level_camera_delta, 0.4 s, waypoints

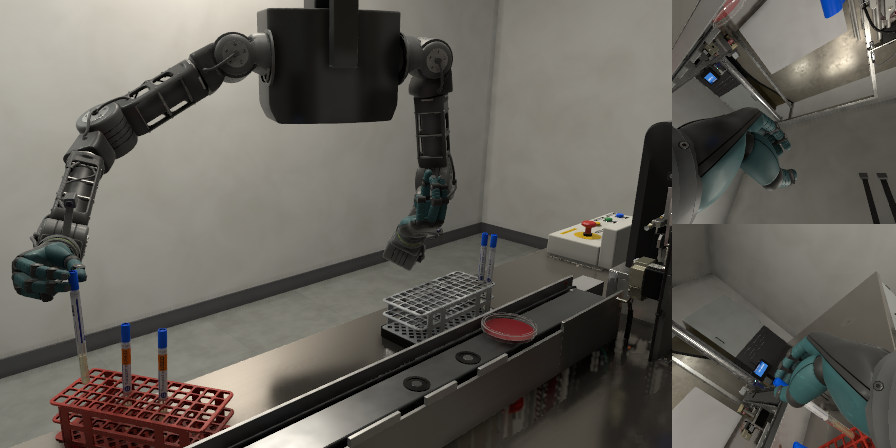R -364 302 764, 81 3 -58, -58 -4 -81, 8, tips 15 35 124, 24 59 125, 7 58 125, -10 43 56. L 192 240 1146, 1 -100 -8, -21 -8 97, 30, tips 15 -24 124, 23 -70 125, 7 -69 125, -10 -41 66. Base. Camera 1398, 0 28 96, 100 -1 0

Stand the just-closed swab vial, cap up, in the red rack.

R507526504500500501492t502511496i499494498m500495498r500500500 L500500500500500500499t500501500i500500500m500500500r500500500 B500500500
